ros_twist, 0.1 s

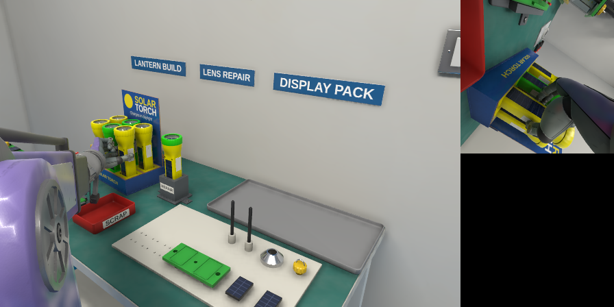R 558 637 117, 99 3 -14, -3 100 1, 35, tips 15 23 122, 23 73 123, 6 73 123, -8 29 65, -16 31 57. Base. Camera 83 -202 490, 70 61 -37, 67 -75 2

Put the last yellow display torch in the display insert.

twist: {linear: {x: -0.003, y: 0.002, z: -0.019}, angular: {x: 0.00, y: 0.00, z: 0.00}}
gripper: {position: 0.020}
thumb: {thumb_x: 0.000, thumb_y: 0.000, thumb_z: 0.000}
index: {index_x: 0.000, index_y: 0.000, index_z: 0.000}
middle: {middle_x: 0.000, middle_y: 0.000, middle_z: 0.000}
ring: {ring_x: 0.000, ring_y: 0.000, ring_z: 0.000}
little: {little_x: 0.000, little_y: 0.000, little_z: 0.000}
cmd_vel: {linear: {x: 0.000, y: 0.000}, angular: {z: 0.00}}
